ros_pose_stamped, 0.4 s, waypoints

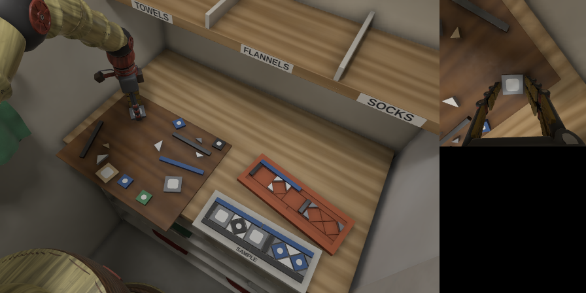R 655 300 34, -1 0 -100, 65 76 0, 60. Base. Camera 193 -290 845, 49 27 -83, 52 -85 3
pose: {position: {x: 0.6551, y: 0.3002, z: 0.0344}, orientation: {x: -0.345, y: -0.939, z: 0.000, w: 0.003}}
gripper: {position: 0.0602}
base: {forward: 0.0000, left: 0.0000, turn_left: 0.000}

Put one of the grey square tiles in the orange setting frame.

pose: {position: {x: 0.6549, y: 0.2997, z: 0.0373}, orientation: {x: -0.346, y: -0.938, z: 0.000, w: 0.001}}
gripper: {position: 0.0492}
base: {forward: 0.0001, left: -0.0004, turn_left: 0.000}
